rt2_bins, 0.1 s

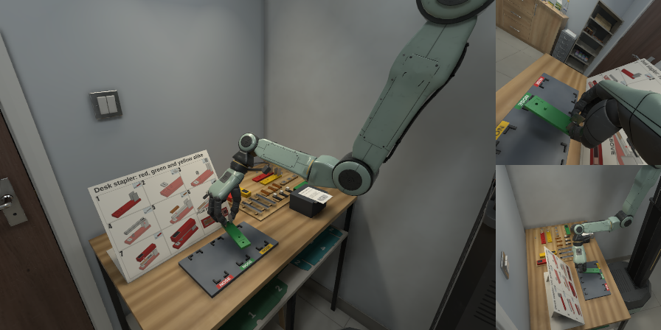R 526 198 877, -4 2 -100, 17 98 1, 19, tips 19 37 148, 31 76 149, 8 75 149, -14 52 67. Base. Camera -30 630 1383, 66 -63 -41, -70 -71 -2

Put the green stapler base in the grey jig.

0 128 138 125 128 128 141 245 128 128 128 128 128 128 128 128 128 128 128 128 128 128 128
